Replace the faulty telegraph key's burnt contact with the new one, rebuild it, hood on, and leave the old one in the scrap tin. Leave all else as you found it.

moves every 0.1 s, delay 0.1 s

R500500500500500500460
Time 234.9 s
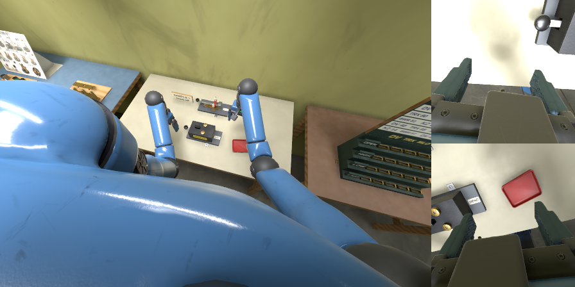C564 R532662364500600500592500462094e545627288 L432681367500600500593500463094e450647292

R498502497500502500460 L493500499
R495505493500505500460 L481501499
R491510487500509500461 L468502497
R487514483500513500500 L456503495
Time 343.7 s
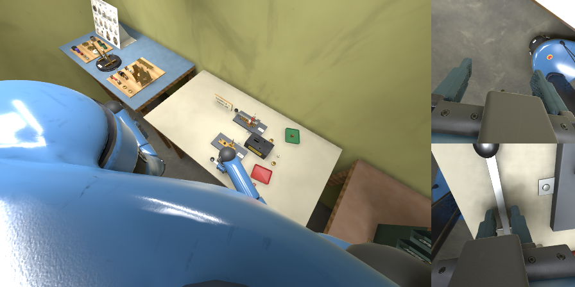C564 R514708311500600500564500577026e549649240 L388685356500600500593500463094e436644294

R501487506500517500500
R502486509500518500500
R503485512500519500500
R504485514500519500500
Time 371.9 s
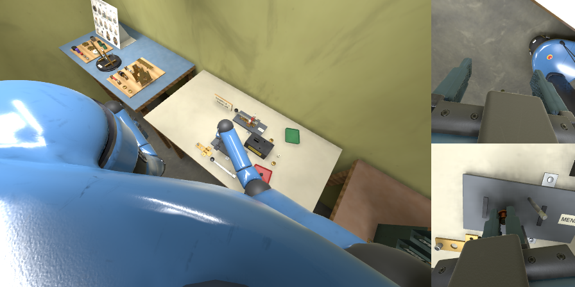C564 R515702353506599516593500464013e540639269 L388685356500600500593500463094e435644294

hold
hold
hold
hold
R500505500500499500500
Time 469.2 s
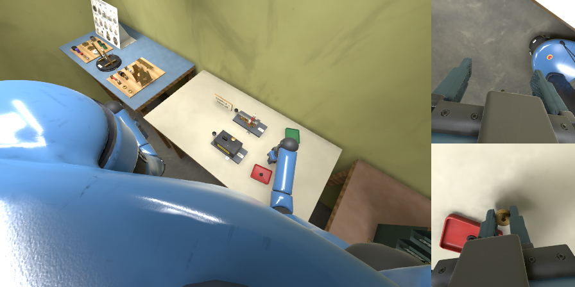C564 R583706322501600500597500522023e560648245 L388685356500600500593500463094e435644294

R471488508500481500500
R469487510500481501500
R467486510500481501500
R465486510500482500500
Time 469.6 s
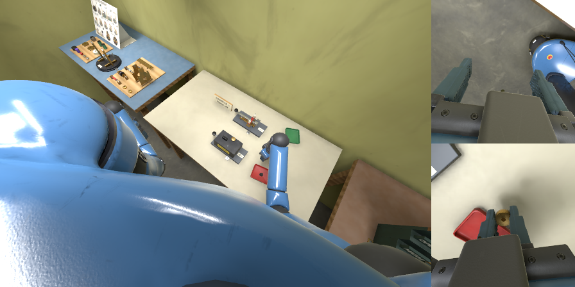C564 R571700325501600500587500550023e558648247 L388685356500600500593500463094e436644294

R464487510500482500500
R463487511500481501500
R463488511500481501500
R464488511500481500500
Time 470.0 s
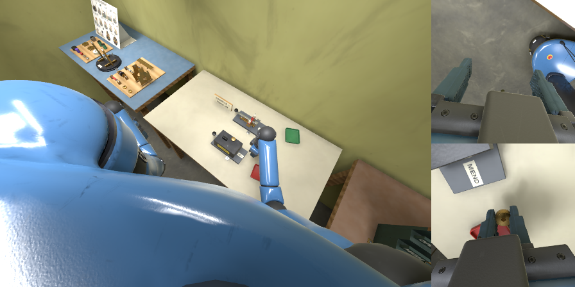C564 R554694330500600500568500573023e555647251 L388685356500600500593500463094e436644294

R464489510500481500500
R465490510500481500500
R466491509500481501500
R469492509500481501500
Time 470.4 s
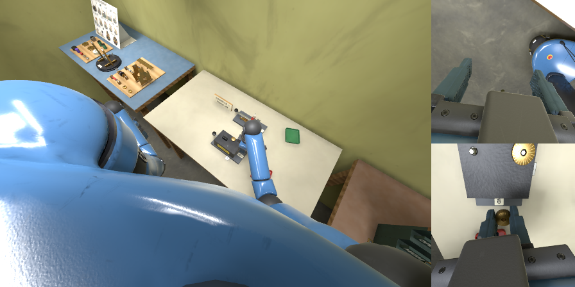C564 R538689335501600500544499590023e550645257 L388685356500600500593500463094e436644294

R471493509500481500500
R474495507500481500500
R478496506500481500500
R482498505500482500500
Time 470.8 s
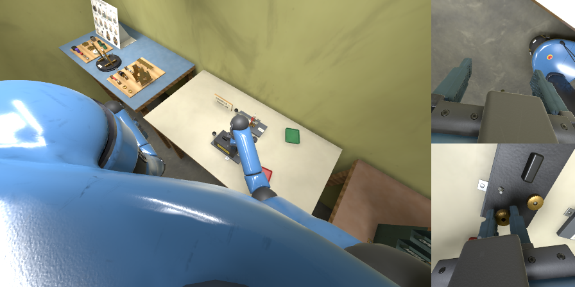C564 R525687339501600500515500599023e546643263 L388685356500600500593500463094e436644294

R486500504500482501500
R491501502500483501500
R496502501500486500500
R499503501500492500500
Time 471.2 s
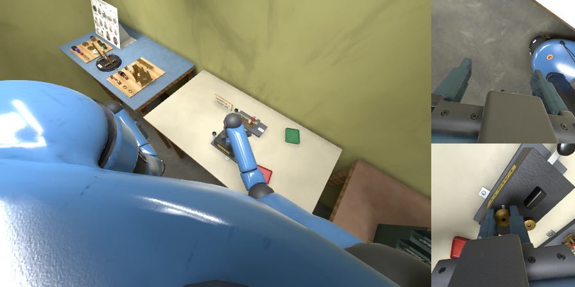C564 R519686340500600500487500599023e543641265 L388685356500600500593500463094e436644294

R500503500
hold
hold
R500500500
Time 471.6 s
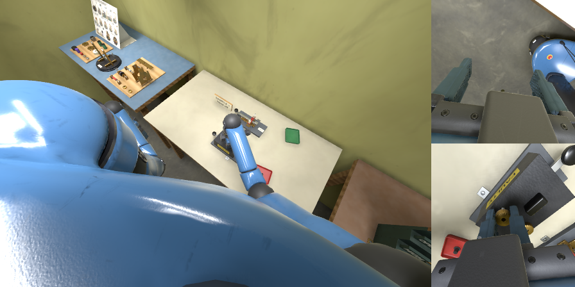C564 R518688341500600500480500598023e543641265 L388685356500600500593500463094e436644294

hold
R500501500
R500506500
R501510500
R501508500
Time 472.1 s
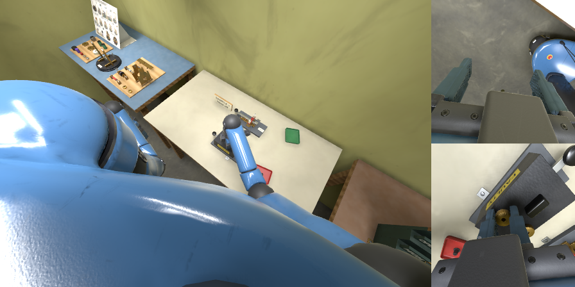C564 R518689341500600500480500598023e543641265 L388685356500600500593500463094e436644294

hold
hold
hold
R500501500501522500500
R500501500501544500500
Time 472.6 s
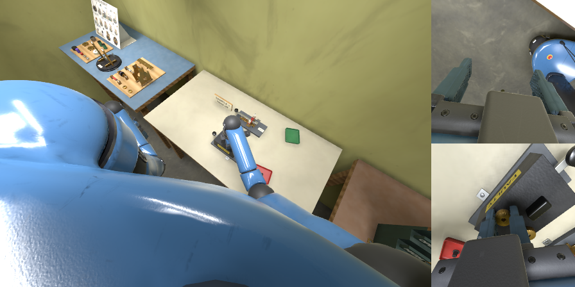C564 R518691341500600500480500598023e543641265 L388685356500600500593500463094e436644294

R500501500500551500500
R501501500500552500500
R501501500500552500500
R500501500500553500500
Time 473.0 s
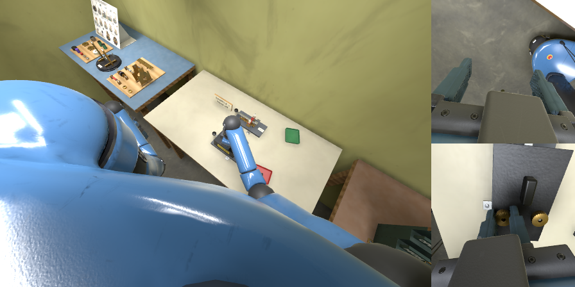C564 R518691341500600500550500587023e543641265 L388685356500600500593500463094e436644294

R500501500500553500500
R500501500500552500500
R500501500500552500500
R500501500500552500500
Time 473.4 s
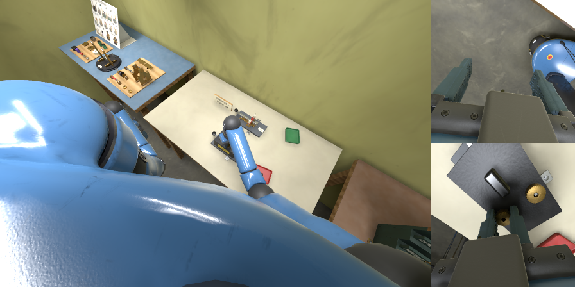C564 R518691341500600500597500525023e543641265 L388685356500600500593500463094e435644294

R500501500500552500500
R500501500500552500500
R500501500500553500500
R500501500500553500500
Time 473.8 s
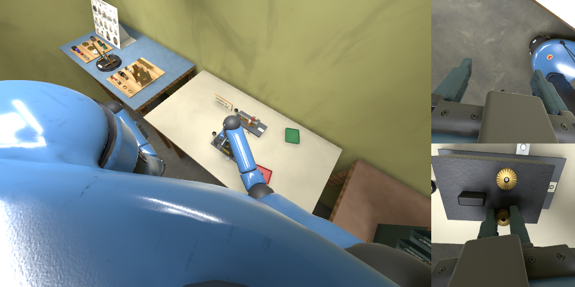C564 R518691341500600500590500457023e543641265 L388685356500600500593500463094e435644294

R500501500500552500500
R500501500500552500500
R499501500500552500500
R499501500500552500500
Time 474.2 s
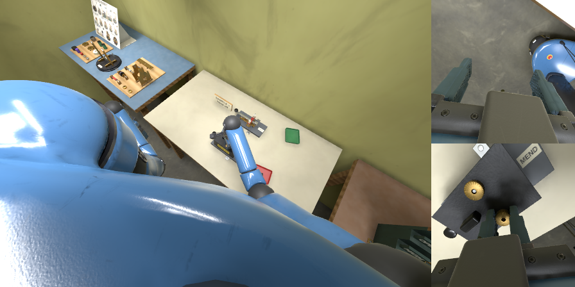C564 R518691341500600500523500403023e543641265 L388685356500600500593500463094e435644294

R499501500500552501500
R499501500500552500500
R500501500500552500500
R500501500500549500511
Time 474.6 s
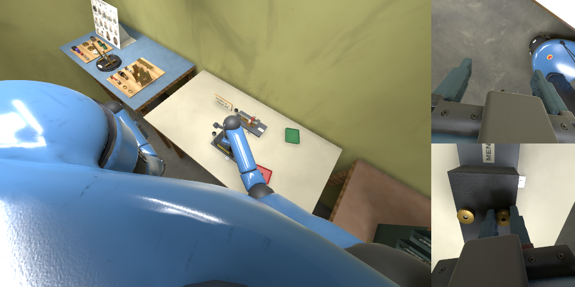C564 R518691341500600500446500416023e543641265 L388685356500600500593500463094e435644294

R500501500500531500500
hold
hold
hold
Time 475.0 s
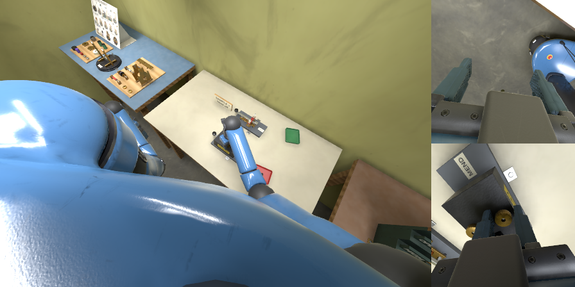C564 R519691340500600500414500449034e543641265 L388685356500600500593500463094e436644294

hold
R499500500500477500500
R499500500500454500500
R500499500500447500500
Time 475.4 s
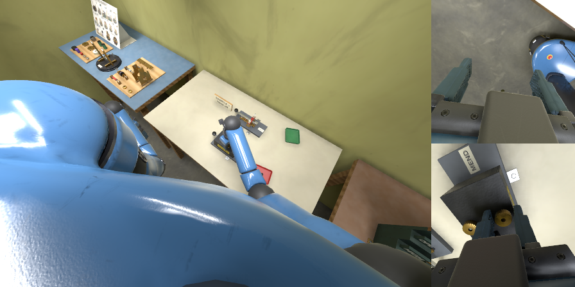C564 R518691341500600500429500429034e543641265 L388685356500600500593500463094e436644294

R501499500500446500500
R500500500500446500500
R500500500500446500500
R500500500500446500500
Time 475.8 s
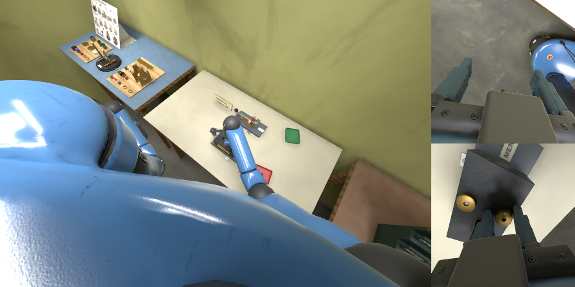C564 R518691341500600500504500400034e543641265 L388685356500600500593500463094e435644294

R500499500500446500500
R500499500500446500500
R500500500500446500500
R500500499500446500500
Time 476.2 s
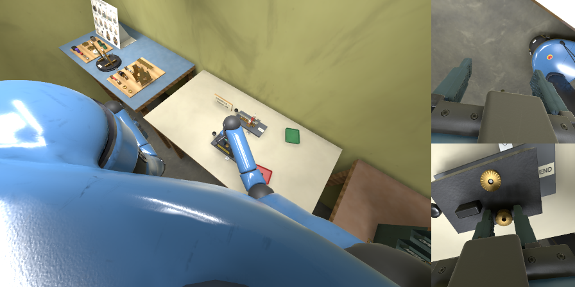C564 R518691341500600500577500436034e543641265 L388685356500600500593500463094e436644294

R500500499499446500500
R500500500500446500500
R501499500500446500500
R501499500500445500500
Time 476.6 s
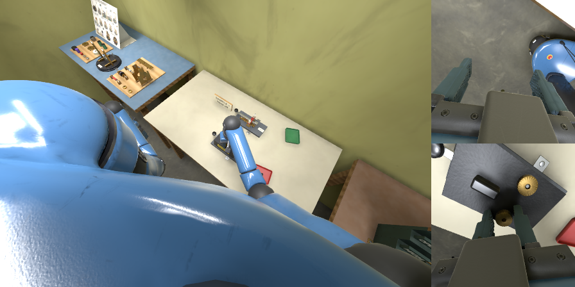C564 R518691341500600500599500514034e543641265 L388685356500600500593500463094e436644294

R500500500500446500500
R500500500500446500500
R500500500500446500500
R500499500500446500500
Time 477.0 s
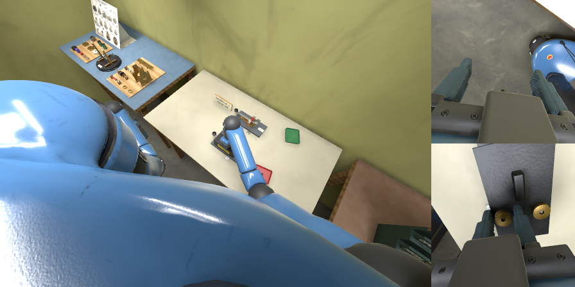C564 R518691341500600500556500583034e543641265 L388685356500600500593500463094e436644294

R500499500500446500500
R500500500500446500500
R500500499500446500500
R500500499500446500500
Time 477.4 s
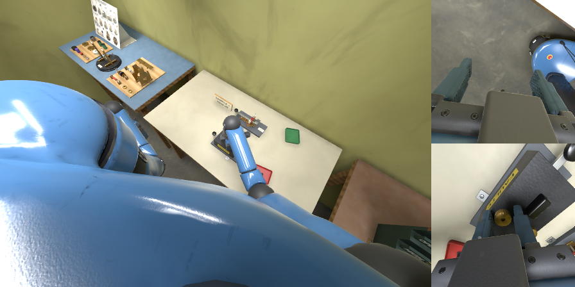C564 R518691341500600500487500599034e543641265 L388685356500600500593500463094e436644294

R500500500500446500500
R500499500501446500500
R500499500501446500500
R500500500500446500500
